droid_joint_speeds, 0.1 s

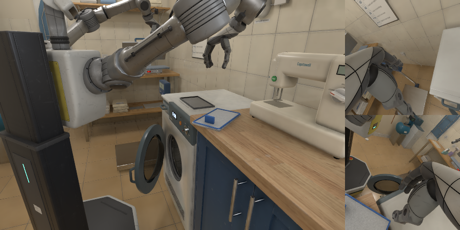R joints 69 125 -53 102 154 -94 -72, 346 -536 1130, 1 0 -100, 18 98 0, 49, tips 13 18 134, 25 84 135, 6 84 135, -11 84 131. L joints 119 33 -77 55 -92 85 -132, 698 -40 1223, 0 0 -100, -100 0 0, 104, tips 9 10 133, 25 -112 135, 6 -113 135, -11 -113 131. Torso joints 613. Camera -444 -735 1211, 83 42 -35, 45 -89 0

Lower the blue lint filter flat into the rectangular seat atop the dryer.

[0.02, -0.11, -0.07, -0.05, 0.03, -0.42, -0.53, 0.53, 0.000, 0.000, 0.000, 0.000, 0.000, 0.000, 0.000, 0.000, 0.000, 0.000, 0.000, 0.000, 0.00, 0.00, 0.00, 0.00, 0.00, 0.00, 0.00, 0.00, 0.000, 0.000, 0.000, 0.000, 0.000, 0.000, 0.000, 0.000, 0.000, 0.000, 0.000, 0.000, 0.000]
